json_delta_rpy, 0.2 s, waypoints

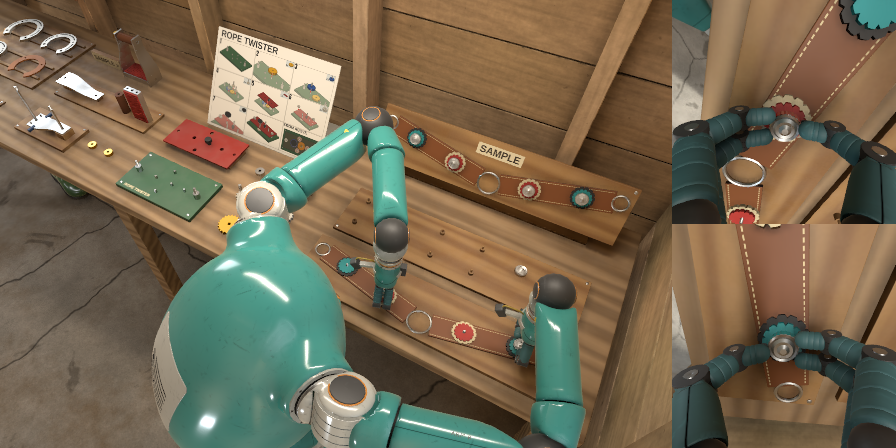R 522 -200 881, -1 0 -100, 66 75 0, 22, tips 0 -22 129, 12 18 130, -12 17 130. L 302 37 879, -2 0 -100, 56 83 -1, 22, tips 0 22 128, 12 -16 130, -12 -18 130. Base. Camera 1 -492 1949, 20 57 -80, 93 -37 -3

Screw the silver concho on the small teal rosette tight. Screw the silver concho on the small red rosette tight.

{"right": {"position": {"x": 0.6, "y": 0.8, "z": -1.0}, "rotation": {"roll": 0.0, "pitch": 0.0, "yaw": -6.0}, "grip": 0.06, "thumb": {"thumb_x": 0.0, "thumb_y": 4.0, "thumb_z": -1.0}, "index": {"index_x": 0.0, "index_y": -2.0, "index_z": -1.0}, "middle": {"middle_x": 0.0, "middle_y": -2.0, "middle_z": -1.0}}, "left": {"position": {"x": 0.7, "y": 0.9, "z": 0.0}, "rotation": {"roll": 0.0, "pitch": 0.0, "yaw": -6.5}, "grip": 0.05, "thumb": {"thumb_x": 0.0, "thumb_y": -10.0, "thumb_z": -3.0}, "index": {"index_x": 0.0, "index_y": 10.0, "index_z": -4.0}, "middle": {"middle_x": 0.0, "middle_y": 11.0, "middle_z": -4.0}}, "base": {"forward": 0.0, "left": 0.1, "turn_left": 0.0}}
